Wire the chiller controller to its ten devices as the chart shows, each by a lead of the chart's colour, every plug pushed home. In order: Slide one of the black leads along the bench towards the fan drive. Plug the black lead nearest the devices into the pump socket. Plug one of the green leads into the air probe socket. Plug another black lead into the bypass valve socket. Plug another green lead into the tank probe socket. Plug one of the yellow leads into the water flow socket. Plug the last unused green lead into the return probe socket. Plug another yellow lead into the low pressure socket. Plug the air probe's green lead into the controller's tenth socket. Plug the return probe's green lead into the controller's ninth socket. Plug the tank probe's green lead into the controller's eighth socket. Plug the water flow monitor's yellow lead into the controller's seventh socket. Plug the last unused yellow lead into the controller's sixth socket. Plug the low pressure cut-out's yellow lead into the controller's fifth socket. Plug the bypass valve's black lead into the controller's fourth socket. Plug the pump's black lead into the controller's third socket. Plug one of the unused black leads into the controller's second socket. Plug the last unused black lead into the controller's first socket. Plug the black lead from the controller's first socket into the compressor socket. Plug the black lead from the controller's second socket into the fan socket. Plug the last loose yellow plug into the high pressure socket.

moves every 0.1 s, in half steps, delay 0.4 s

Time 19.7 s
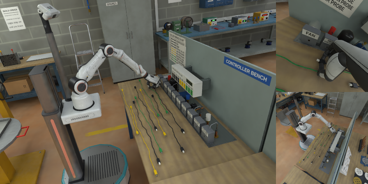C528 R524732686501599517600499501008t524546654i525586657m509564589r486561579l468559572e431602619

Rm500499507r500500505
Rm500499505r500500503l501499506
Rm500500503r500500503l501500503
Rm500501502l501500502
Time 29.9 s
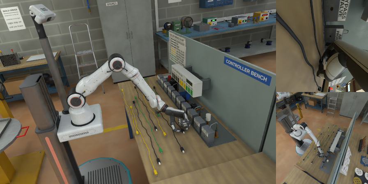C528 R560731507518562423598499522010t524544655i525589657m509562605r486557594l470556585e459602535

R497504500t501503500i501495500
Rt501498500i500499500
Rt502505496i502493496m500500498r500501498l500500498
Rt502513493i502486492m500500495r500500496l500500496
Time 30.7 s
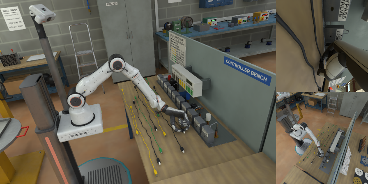C528 R561731507518562423598499522002t524550654i526584656m509562604r486557592l470556583e459602535

Rt503518492m500500496r500501496l500501497
Ri504481490m500500496r500501496l500501497
R499494498500500500500m500500496r499501496l500501497
R496488498m500500496r499501497l500501497
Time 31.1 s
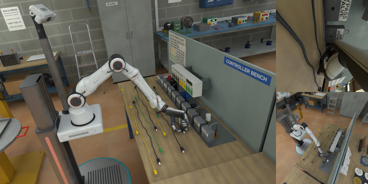C528 R560731507518561423598499522001t524550653i525583656m509562597r486557587l470557578e459602535

R493476501
R494460505500498500500t502514494i500485492m500501497r500502498l500501498
R493448517499492498500t501510496i499489494m500502498r500502498l500501498
R487444530499486496500t501507497i499492495m500502498r500502498
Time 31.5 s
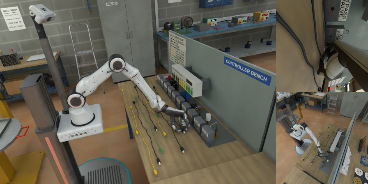C528 R560730507518561423598499522000t524551654i528583656m509562592r486558582l470558574e459601535

R480436544499480496500t502507497i501492496r499502499
R475430556498474494500t502509496i502490495
R472424565499470493500t502512495i502488494l501500501
R470424566501470492500t502514494i503486493m500500501
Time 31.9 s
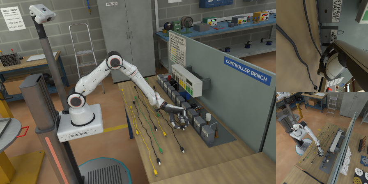C528 R559722510522561424596498526002t524550654i525583657m509563589r486560580l469560572e453593535

R472422565502470490500t502516493i503484491
R473424566502470490500t503518492i504483490
R473426566502470490500t503519491i504482489
R470430569502470490500
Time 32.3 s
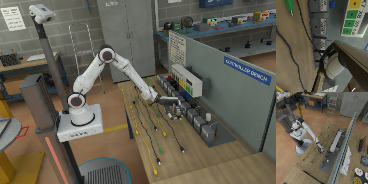C528 R555706523540558429589494545002t524550654i526583656m509564588r485561579l469560572e440581536

R468436573503468492500i500481489
R466446580502466493500
R466460586500466494500
R464474590500466497500
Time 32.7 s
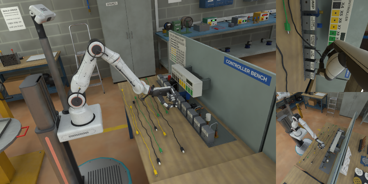C528 R550690539560554441576487564001t525551654i530583657m509564589r485562579l469560572e426571534

R461486592500464500500
R461494592500464500500
R462506594500464503500
R464514593498464504500
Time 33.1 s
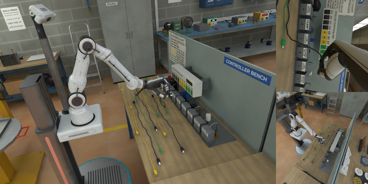C528 R545680555574551456559483579002t524550654i525583657m509564589r485562579l469560572e418568533

R464526590497464505500
R467538587497464508500
R470550582495466510500
R471560576495468510500
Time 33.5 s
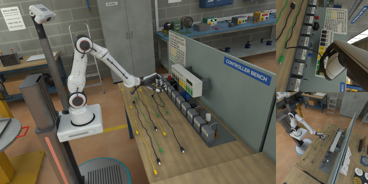C528 R537679579583551477534485593002t524550654i525583657m509564589r485562579l469560572e415566535

R474566573495468512500
R480566571494470511500
R493566568495470510500
R513564563495472507500
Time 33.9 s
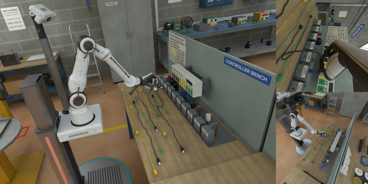C528 R530688599584554495511491599002t524551654i526583657m509564589r485562579l469560572e421570540

R535554549495478504500
R549542537497482503500
R547526523500488500500
R533516511502492499500
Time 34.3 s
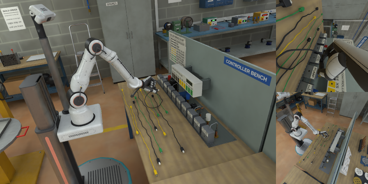C528 R527703615579560509491497600002t524551654i526583657m509564589r485562579l469560572e432578548

R517508504
hold
R502498499t503516492i503483490
Rt502512494i502487492m500500499r500500498l500500499
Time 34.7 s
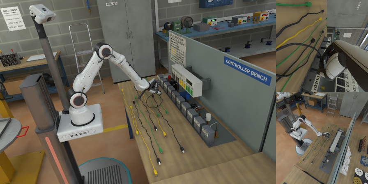C528 R536712623578561516480500598002t524551654i526583657m509564589r485562579l469560572e441587551

Rt502507497i502491495m500501498r500501498
Rm500500499
Rr500501500
R500496497t501507497r500500501l501500501
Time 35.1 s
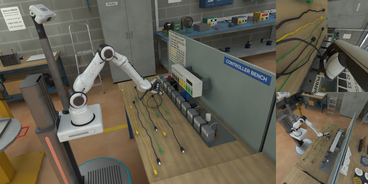C528 R538712624578561517479499598002t524550654i525583657m509564589r485562579l469560572e442587551

hold
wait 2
R503502492
R511510482
R526522469
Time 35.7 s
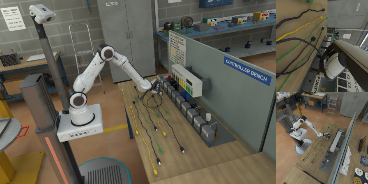C528 R538712624578561517479499598002t525550654i526583656m509564588r486562579l468560572e442587551

R535530458500498500500
R542536450t501508497m500500501
R543536452t501511496i502489494
R539528463t501510496i502490494
R533516477500500500500t500507497i501492496
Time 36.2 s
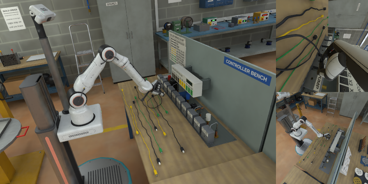C528 R542716619577561517479499598002t525550654i526583656m509564588r486562579l468560572e447591549

R529508488
R524504497
R518500500
R511498501
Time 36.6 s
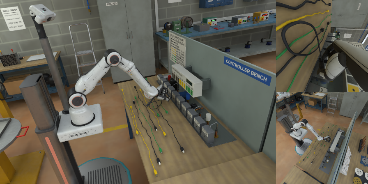C528 R551723611577561518478499597002t525550654i526583656m509564589r486562579l468560572e454598546

R508496501
R506496500
R504498499
R503498500
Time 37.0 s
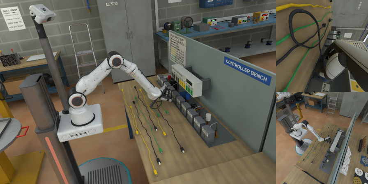C528 R556724610577561518478499598002t524550654i526583656m509564589r486562579l468560572e456601546

R504496499
R504496499t501509497i502490495
Rt501511495i502488493
Rt502513494i503486492
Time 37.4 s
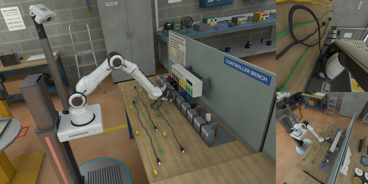C528 R558724610577561518478499598002t524550654i526583656m509564589r486562579l468560572e456601546

Rt502515493i503484491
Rt502517492i504482490
R503498497t502518492
R506498498i503482489
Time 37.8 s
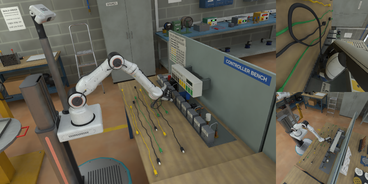C528 R558724611577561518478499598002t525550654i526583656m509564589r486562579l468560572e456601546

R507500499i500482489
R511498501
R513496499
R516498500
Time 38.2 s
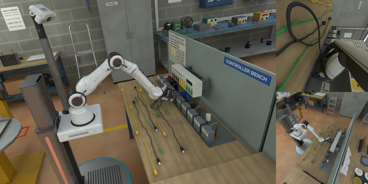C528 R558724610577561518478499598002t524550653i528582656m509564589r486562579l468560572e456602546

R520498501
R520498501
R518498500
R516496500t501519491i503482491
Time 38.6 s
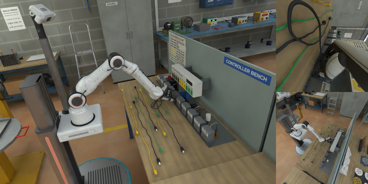C528 R559724611577561518478499597002t525550654i526583655m509564589r486562579l468560572e457602546

hold
hold
R507498499
R500498497t501515494i503486494
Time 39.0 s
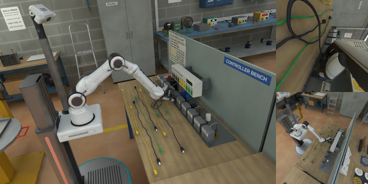C528 R561724611577561518477500597003t526549653i526582655m509564589r486562579l468560572e457603546

R499498498t500505498i501495498
R499496498t500499500i500500499
R495490497
R490480495
R485468495501502502500i500499500
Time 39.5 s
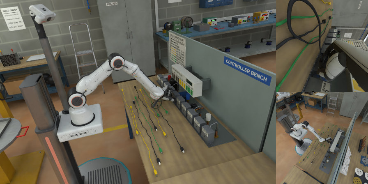C528 R560724611577561518478499597002t526549654i526582656m509564589r486562579l468560572e457603546

R476464494501506502500t500501499i500499500
R472464492506512500500t500501500i500501501m500499503r500499502l500499502
R468466494508518501500t499498501i499504501m500498509r500497505l500499504
R467466492508524501500t499495501i499506501m500497511r500497509l501498505
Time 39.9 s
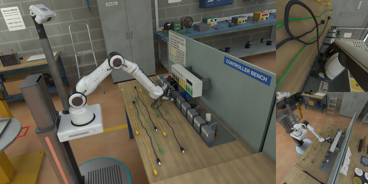C528 R559722611577561518478499598004t526548654i526583655m509564589r486562579l468560572e456601546

R462466490507528499500m500499510r500498505l502497508
R460466487506530500500m499500507r500496505l501499504
R463466488504530499500i500501500m500500503r500498505l500500502
R466468485504532499500m500500503l500500502
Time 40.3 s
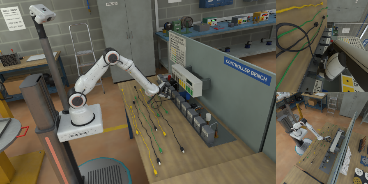C528 R553713609579561511491493599006t525547654i525587656m509562597r486559585l468558576e448591546

R472474480502532499500
R478476474500534500500r500501502l500500502
R484478469500534500500r500501502l501500502
R490484464501536502500
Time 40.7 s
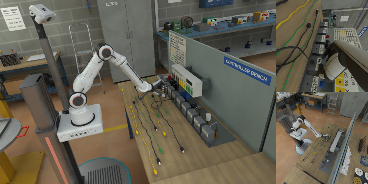C528 R545706606579561496514488598010t525544654i525590657m509561603r486556591l469557580e438583548

R496486459500538503500l501499501
R499492456500536506500l500499501
R503494455500536506500
R506498455501538507500
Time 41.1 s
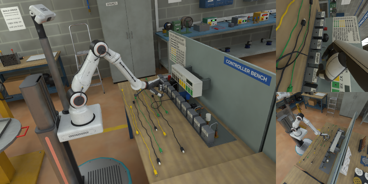C528 R541702598575562478538487592011t525544654i525590657m509561605r486557594l470557583e431579549

R506500455502538509500
R506504458502536509500
R505508461504534510500
R505512461505534512500
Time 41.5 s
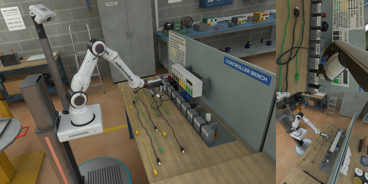C528 R541702588563566460562488578011t525544654i525590657m509561605r486557594l469556584e429577550

R505512461508534512500
R507512462509534513500
R505514464509532513500
R505514469508526512500
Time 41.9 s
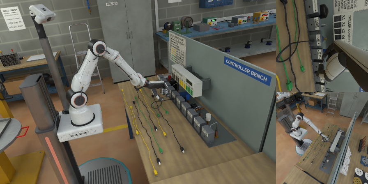C528 R541704579545573449580492559011t525544654i525590657m509561605r486557594l469556584e430579551

R503510476508520509500
R503506482507514508500
R501504486504510505500
hold
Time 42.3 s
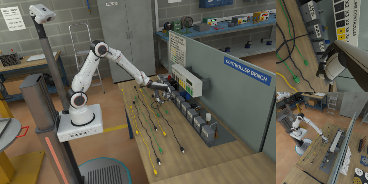C528 R541708571525580446592497539011t525544654i525590657m509561605r486557594l469556584e433581551

hold
hold
R500504500496500498500t500501500i500498500l501500500
R500512500492500497500t500504499i501496499m500501498r500500498l501500499
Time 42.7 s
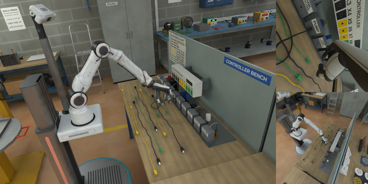C528 R541710569518583447595499531011t525544654i525590657m509561605r486557594l469556584e435581550

R499524498485502495500t500501499i500498499m500501500r500500499l501500500
R499534498478502493500t500501500i499500500m500500501r500500501
R498544501474502491500i500501501r500500501l500500501
R500548503472502490500t500500501
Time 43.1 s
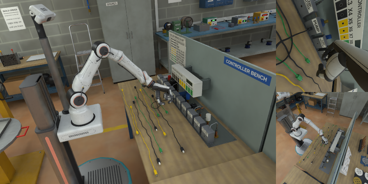C528 R541711569519581445595499531009t525545654i525588657m509561604r486557594l470556584e436583552

R498544501476500491500
R499538498482500495500
R499534498
R499532498496500498500
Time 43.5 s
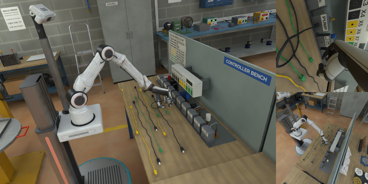C528 R541720568521569431596499529008t525546654i525588657m509561605r486557594l470556584e441593561

R499526498
R499520498
R497510497
hold
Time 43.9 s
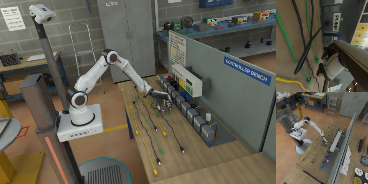C528 R541728568523562425596500529008t525545655i525588657m509561605r486557594l470556584e445601566

hold
hold
R499502498
hold
